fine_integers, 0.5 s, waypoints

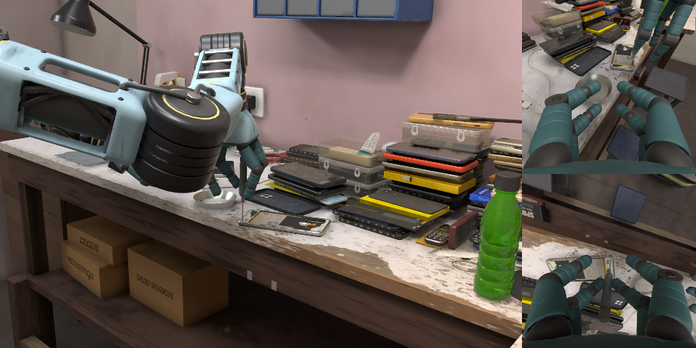R 524 -221 788, 13 0 -99, -35 94 -5, 44, tips 19 -30 131, 19 30 131, -19 10 129, -19 -13 131. L 514 -62 777, 52 -74 -42, -82 -57 0, 20, tips 19 18 131, 19 -18 131, -19 -18 131, -19 18 131. Camera -100 -897 1070, 68 68 -27, 71 -71 1
52449,-22071,78791,-5411,29587,-323,4374,1872,-3003,13130,1857,2991,13129,-1857,1032,12926,-1857,-1343,13100,51351,-6217,77723,20411,-10621,12976,2030,1857,1815,13112,1857,-1835,13101,-1857,-1835,13101,-1857,1780,13098

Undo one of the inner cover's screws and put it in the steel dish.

53722,-23370,78607,-18153,24048,660,4386,1872,-3008,13126,1857,3005,13125,-1857,-511,12181,-1857,390,12317,51379,-6230,77710,20413,-10614,12973,2017,1857,1795,13029,1857,-1837,13045,-1857,-1838,13045,-1857,1844,13043
